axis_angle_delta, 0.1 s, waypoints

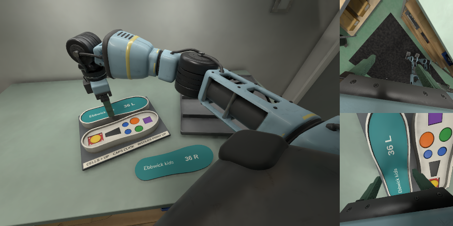R 648 -154 67, -1 0 -100, -97 24 1, 84. L 359 480 320, 0 0 -100, 0 -100 0, 110. Base. Head -41 44. Camera 187 -54 421, 54 -48 -69, -66 -75 0

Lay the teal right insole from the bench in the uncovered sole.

right position: -0.5 -0.1 0.5; rotation: 0.01 0.02 1.00 2.8; gripper: 8.3
left position: 0.0 0.0 0.0
base: 0.0 0.0 0.0
head: 0.7 -0.1
